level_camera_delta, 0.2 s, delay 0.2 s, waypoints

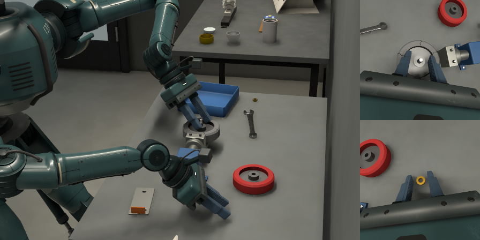R 70 785 1085, 72 69 3, 3 1 -100, 32. L 34 724 1389, 54 77 -35, -54 0 -84, 38. Base. Camera 804, -2 46 89, 100 3 0

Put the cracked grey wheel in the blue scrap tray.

R502472505500499501500 L500506500500500501462 B500500500
